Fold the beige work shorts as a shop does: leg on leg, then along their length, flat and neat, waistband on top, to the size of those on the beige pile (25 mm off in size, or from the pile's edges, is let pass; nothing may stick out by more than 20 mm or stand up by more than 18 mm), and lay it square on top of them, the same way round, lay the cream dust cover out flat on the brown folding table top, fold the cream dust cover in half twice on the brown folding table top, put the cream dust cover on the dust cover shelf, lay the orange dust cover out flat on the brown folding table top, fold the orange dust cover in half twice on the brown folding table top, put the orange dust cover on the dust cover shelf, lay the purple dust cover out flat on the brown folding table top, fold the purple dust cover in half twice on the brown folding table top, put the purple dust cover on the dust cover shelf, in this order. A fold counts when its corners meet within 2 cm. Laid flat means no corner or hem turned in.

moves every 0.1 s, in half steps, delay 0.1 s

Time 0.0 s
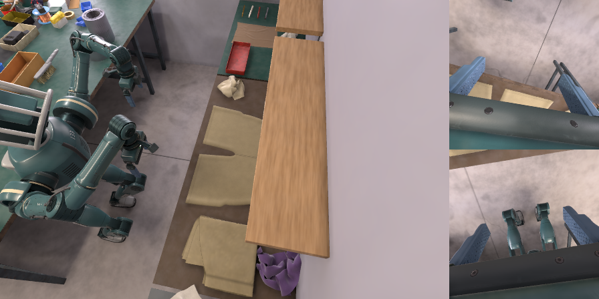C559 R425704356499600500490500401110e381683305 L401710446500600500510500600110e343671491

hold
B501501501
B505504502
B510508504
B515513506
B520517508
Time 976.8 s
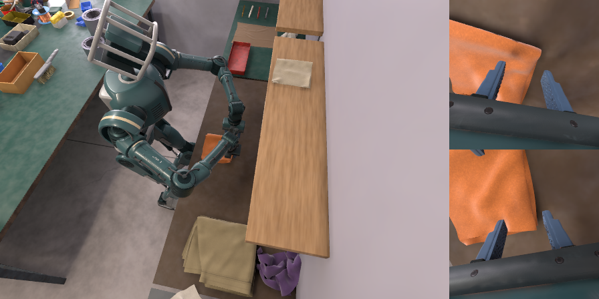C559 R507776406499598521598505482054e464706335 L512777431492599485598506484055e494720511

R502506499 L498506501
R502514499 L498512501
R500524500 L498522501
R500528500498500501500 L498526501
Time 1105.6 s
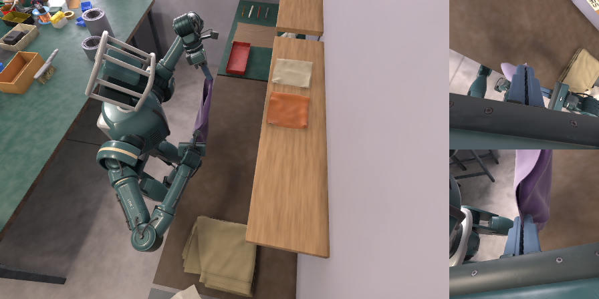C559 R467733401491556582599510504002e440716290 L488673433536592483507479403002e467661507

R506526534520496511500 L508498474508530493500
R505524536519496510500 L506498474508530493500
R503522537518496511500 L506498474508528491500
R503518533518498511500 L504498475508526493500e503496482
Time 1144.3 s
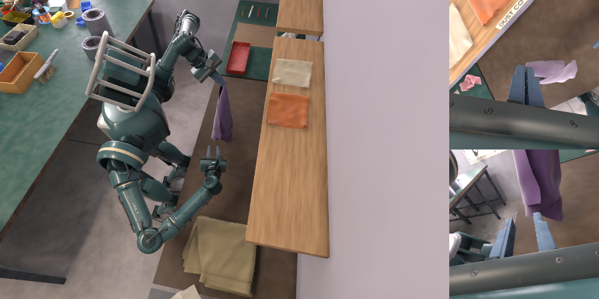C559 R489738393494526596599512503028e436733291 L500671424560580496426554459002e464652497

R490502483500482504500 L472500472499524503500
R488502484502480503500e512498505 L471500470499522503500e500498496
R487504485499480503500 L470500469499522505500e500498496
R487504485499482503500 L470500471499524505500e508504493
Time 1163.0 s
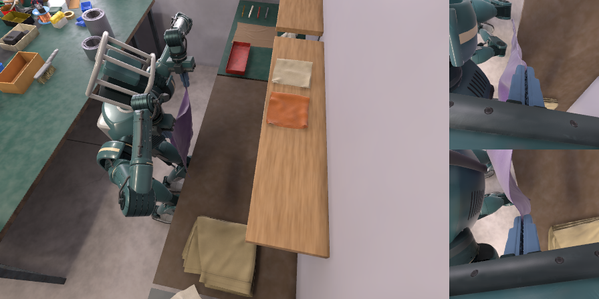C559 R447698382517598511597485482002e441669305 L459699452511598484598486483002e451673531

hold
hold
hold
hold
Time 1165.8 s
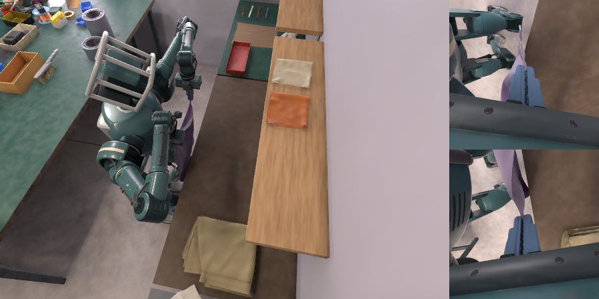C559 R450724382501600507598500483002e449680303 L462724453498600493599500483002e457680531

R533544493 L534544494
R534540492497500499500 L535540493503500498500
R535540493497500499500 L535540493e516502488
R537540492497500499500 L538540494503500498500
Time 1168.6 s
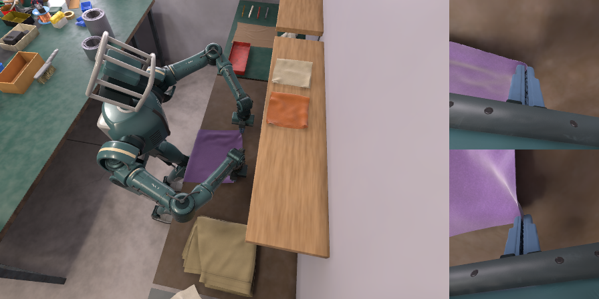C559 R518777370500600500599500483002e467711315 L530776442500600500599500483002e490697502

R549520493e515508526 L550520490
R551518492e516512528 L550520490
R551522489 L551520489
R552520491 L552518491
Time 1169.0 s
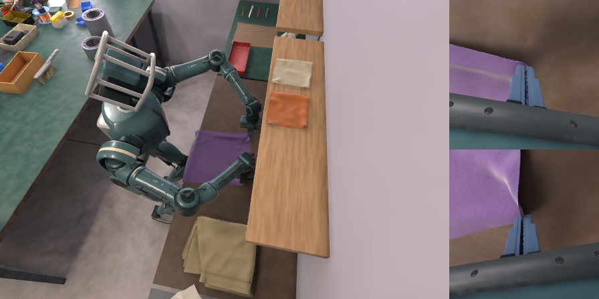C559 R527781368500600500599500483002e470713321 L540780440500600500599500483002e493701494

R551516492 L552516491
R548512491 L548514491
R542510492 L539510491
R531508494 L530506492
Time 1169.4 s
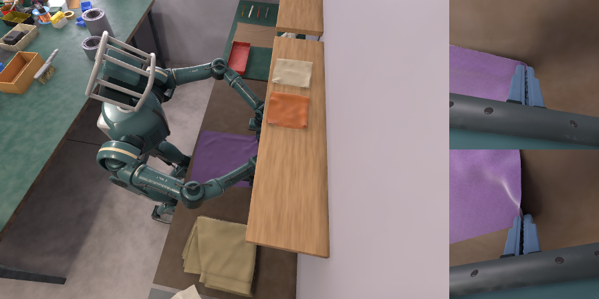C559 R538783367500600500599500483003e474716330 L550783438499600500599501483002e496706486

R521506497 L522504494
R511504498 L511502498
R504502500 L503500501
hold
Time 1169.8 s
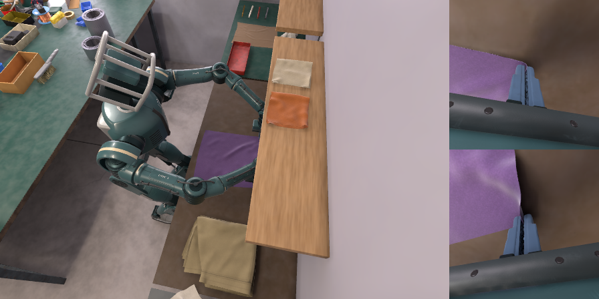C559 R541784366500600499599500483003e475717332 L553783438500600500599500483002e497708483

hold
R501500497 L503500501
R501500495 L504500500
R503500489 L505502497
R504500486 L506502499
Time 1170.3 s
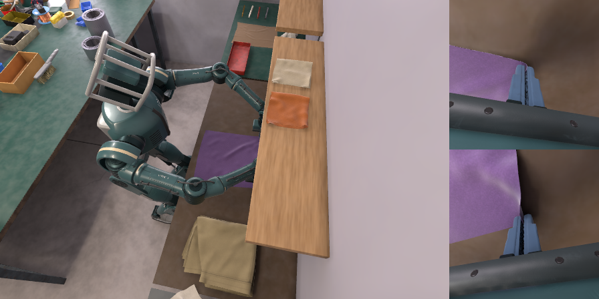C559 R541784366500600500599500483003e475717332 L553783438500600500599500483002e497708483

R504500486 L506502499
R504500486 L506502499500498500500
R502500487 L506502499
R503498489
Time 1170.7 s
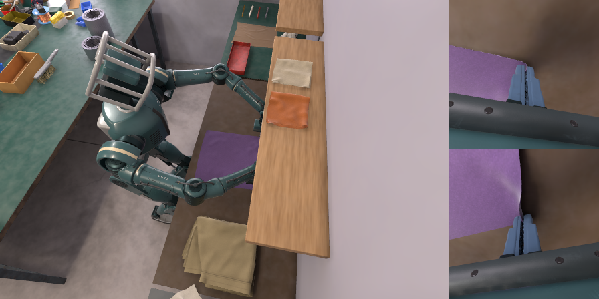C559 R542784363500600500599500483003e474717331 L555784438500600500599500484002e497709481

R502498492 L504500500
R501500495 L504500500
hold
hold
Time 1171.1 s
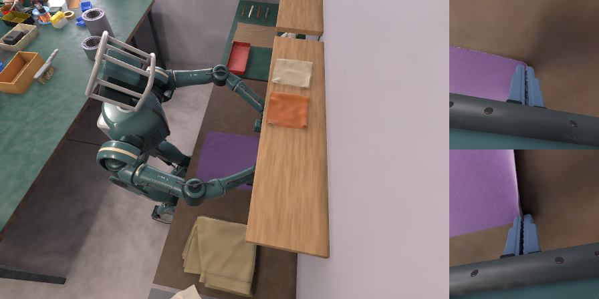C559 R542783361500600500599500483002e474717331 L556784437500600500599500484002e497709481

hold
R504502500499502498520 L502502499500500500520
R506502499 L506502499
R508504498499500498500 L508502498499502498500
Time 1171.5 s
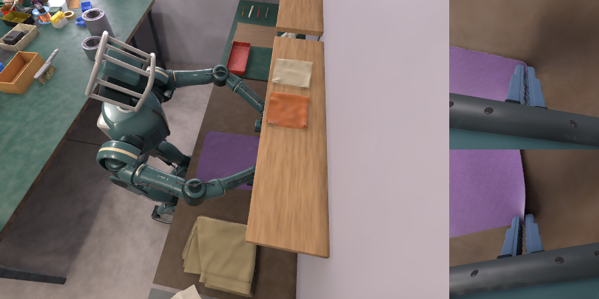C559 R543784361501600499598499482016e474717331 L556784437500600500599500484013e497710480

R511504498 L511502498
R509502499501500497500 L509500499499500498500
R506502499 L506500499
hold
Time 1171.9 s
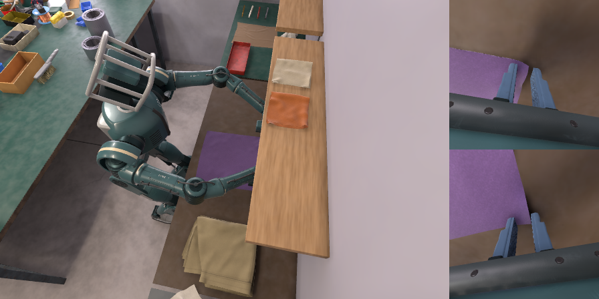C559 R544784361502600499598498482022e475718332 L558784437501600499599499483022e497710479

hold
hold
R505500501499500498500 L505500497499500498500
R512500500498500497500 L511502496500500496500
R520500498499500494500 L520502495500500493500
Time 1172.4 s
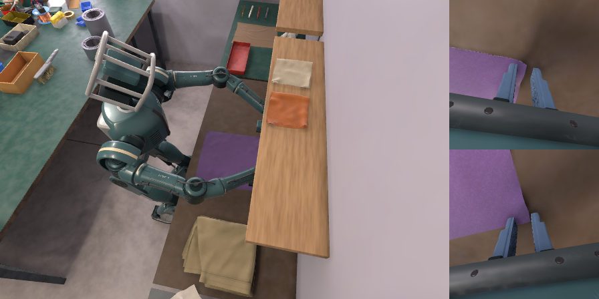C559 R546784361504600499598496482022e475718334 L559784436503600499599497483022e497711478

R525496495499500491500 L525498495498500489500
R521488497497500490500e502498503 L520490495498500489500e501488497
R512478500498500492500e499482494 L512480497498500492500
R501476506499500494500e497476488 L501476495499500494500
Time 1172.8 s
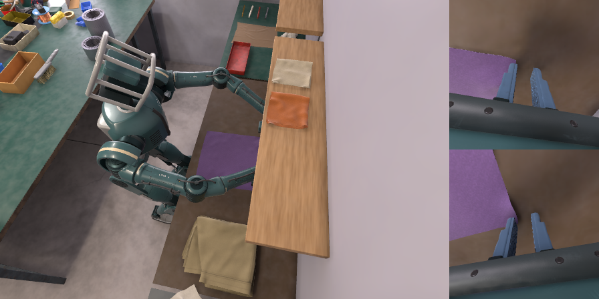C559 R550782360510599497598490483022e475717334 L563782436510600498598490483022e497709477

R494480510499500494500 L491480492500500496500
R488484516 L484484488500500496500
R487484517501500497500 L481486488
R487488517 L482488489499500498500
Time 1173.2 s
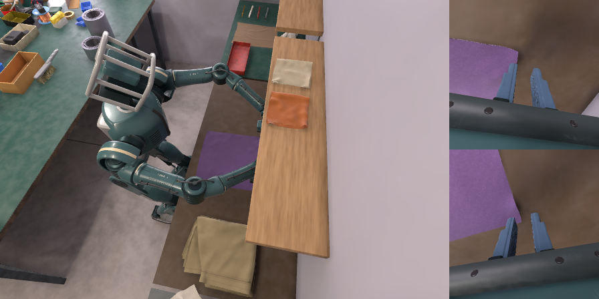C559 R548778363513599497598487483022e474713331 L560778433513599498598487483022e497705480

R489492513499500498500 L485490490
R493494511 L489492493
R495496507 L491494496
R498498504 L496496498499500498500
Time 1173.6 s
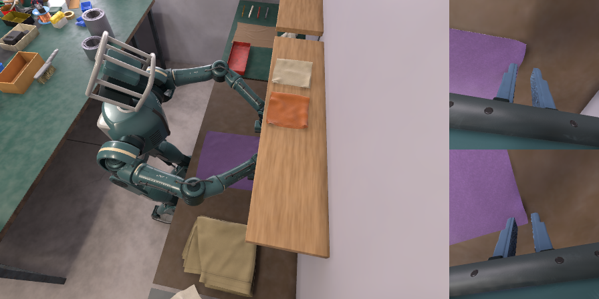C559 R546777366514599497597486483022e474712330 L558777432513599498598487483022e497703482

R498498501
L500500500
hold
R500500500500500500516 L498502501501500502516
R499504503501500502500 L496506500502500503500
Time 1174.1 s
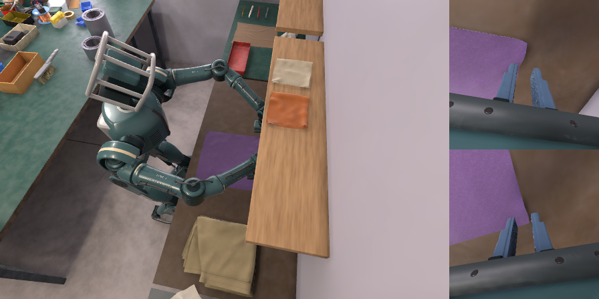C559 R546776366514599497597486483024e474712330 L558776432514599497598486483022e496703482

R500508507501498506500 L494510501501498506500
R502514511502498511500 L492514502502498511500
R500518512503498512500 L489520502504498514500
R498522508504498514500 L489522502504498514500
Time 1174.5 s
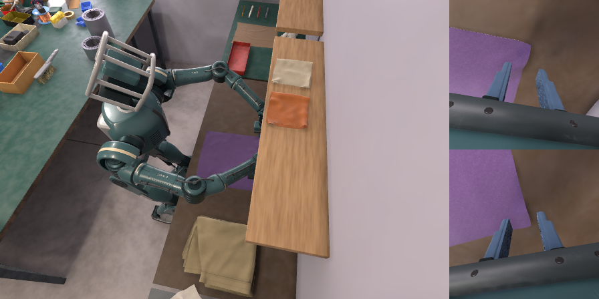C559 R546778368508600498598491484038e476714334 L556779432508600499598492484038e497706480

R498522504503498512500 L494522501503498512500
R499520503502498508500 L497520502501498509500
R498518501501500506500 L497518502501500506500
R500512500500500504500 L500512500
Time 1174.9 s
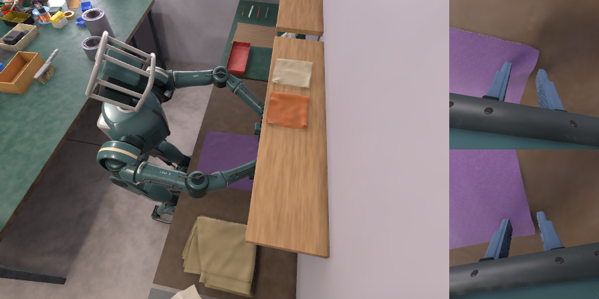C559 R545783368500600500599500485038e477718340 L555784432499600500599501486038e498709476

R500508500 L499510498499500503500
R500506500
hold
R500500500
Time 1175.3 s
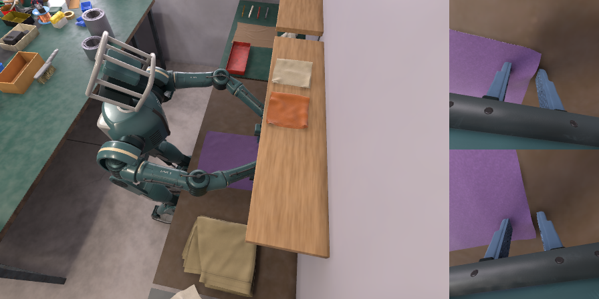C559 R545785369499600500599501485038e477718341 L555785432497600500599503485038e498711476

hold
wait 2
L501502502
R500504500 L501504502
R500506500 L500506500
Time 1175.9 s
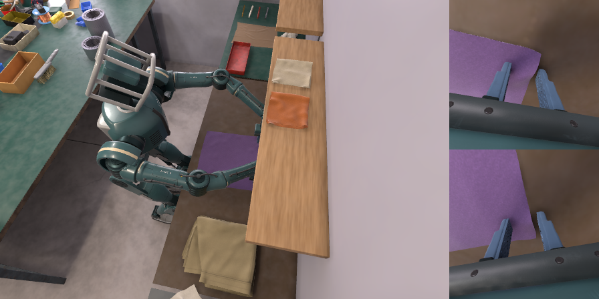C559 R545785368499600500599501485038e477718341 L555786432497600500599502486038e498711476

R500506500 L500506500
R500506500 L500506500
R500506500 L500508500
R500506500
hold
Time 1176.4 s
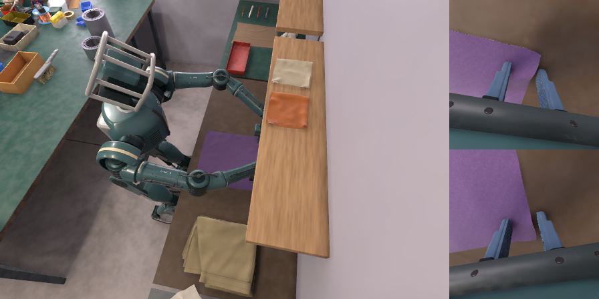C559 R545786368499600500599501485038e477719341 L555786432498600500599502486038e498711475

hold
R500506500501500502497 L499508498500500500497
R498506501 L497508499500500500497
R498506501500500500497 L497508499500500500497
R498506501499500498497 L497508499500500500497
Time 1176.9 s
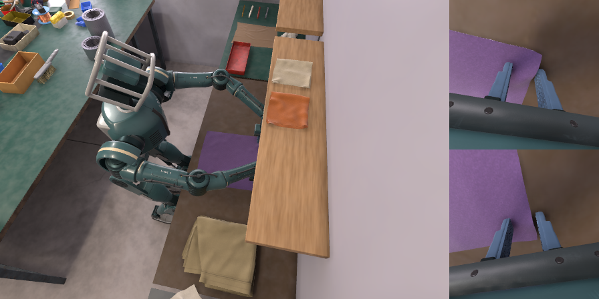C559 R545786368498600500599502485035e477719341 L554786432497600500599503486033e498711476

L498506501500500500497
R498506501500500500497 L497506499500500500497
L497508499500500500497
R498506501500500500497 L497508499500500500497
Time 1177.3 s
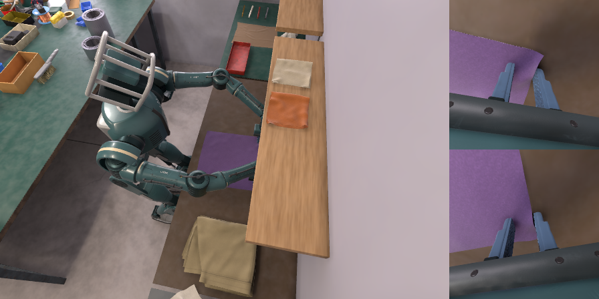C559 R544786369499600500599501485030e477719340 L554786432497600501599503486028e498711476

L498506501500502500497
R498506501500500500497 L500506500500502500497
R496508500 L500506500500500500497
R497506499500500500497 L497508499500500500497
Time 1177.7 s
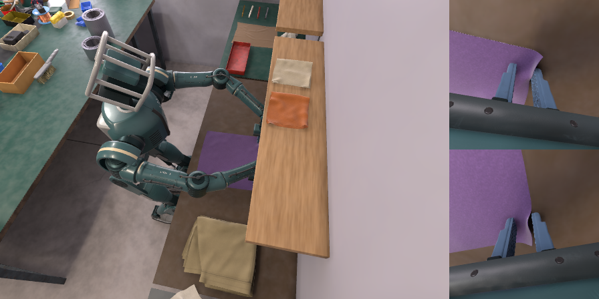C559 R544786369499600500599501485024e476719339 L553786433497600501599503485022e498711477

R497506502 L497506499500500500497
R498508501500500500497 L498506501500500500497
L498508501499500498497
R498506501500500500497 L497508499499500498497
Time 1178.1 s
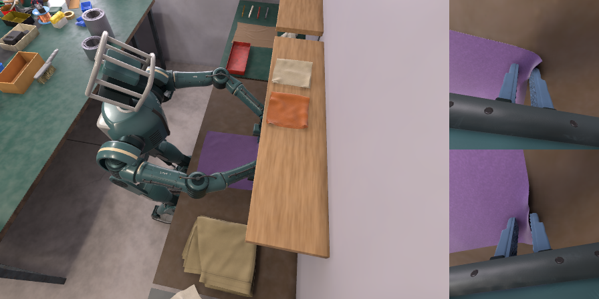C559 R543786369499600499599501485019e476719339 L552786433497600500599503485017e497710478

R496506500 L498506501500500500497
R497508499503500501497 L498506501501500502497
L498508501500500500497
R498508501500500500497 L497508499500500500497
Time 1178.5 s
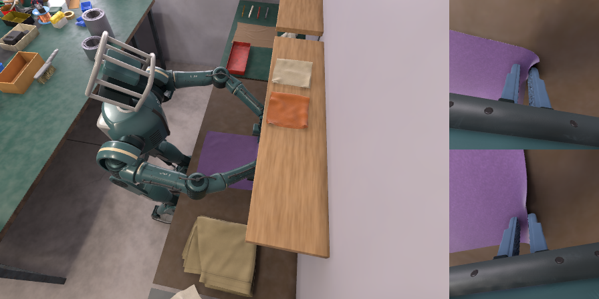C559 R542786369498600500599502485014e476719338 L552786433497600500599503485014e497710478

R496506500 L496508500
R496506500500500500497 L496508500500500500497
L497508502500500500497
R497508502500500500497 L497506502501500502497
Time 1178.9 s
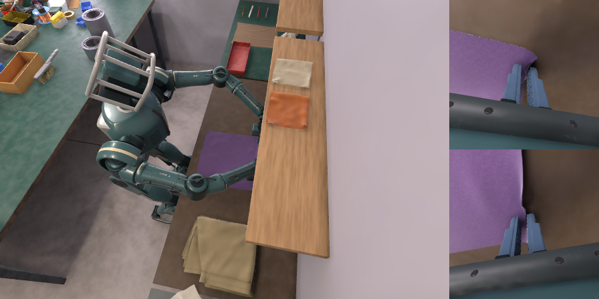C559 R542786369499600500599501484011e476719337 L552786433498600500599502485010e497710479

L496508500
R496508500 L496508500500500500497
R496506500
R496506500501498502497 L497508502
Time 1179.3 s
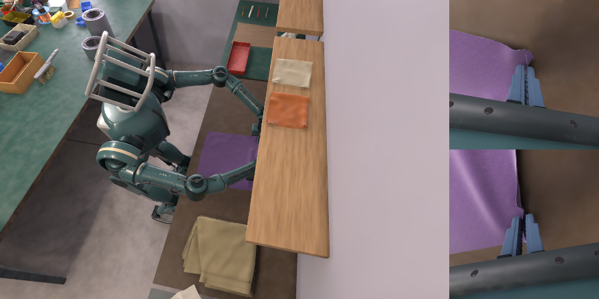C559 R541786369499600500599501484007e476719336 L551786433498600500599502485002e497710480

R496508500
hold
hold
R496508500499500503497
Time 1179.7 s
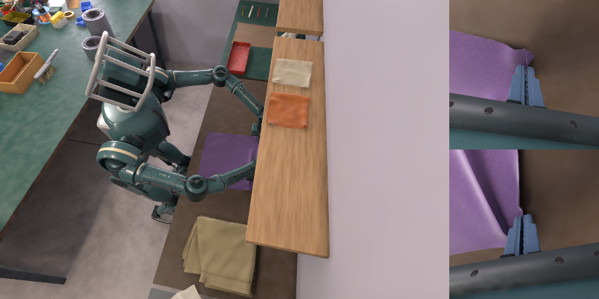C559 R541786369499600500599501485002e476719336 L551786433498600500599502485002e497710480

hold
R498508501
R498508501501500502506
hold
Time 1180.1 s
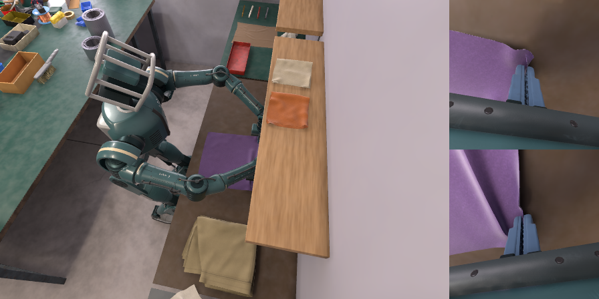C559 R541786369499600500599501485002e476719336 L551786433498600500599502485002e497710480

R497504499499500498500 L497504502502500499500
R496496500499498494500 L494496501500500496500
R491482501498498489500 L490484503498500489500
R485466502497498483500 L486468504497498483500
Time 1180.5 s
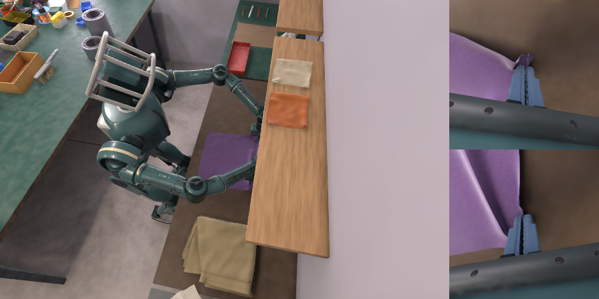C559 R540784369503600499599497486002e474717332 L550784433502600500599498485002e497707483

R481460504496498481500 L479462503498498480500
R477462504497500483500 L472462504497500483500
R474464503498500485500 L470464504496500486500
R474464503499500487500 L470464504497500488500
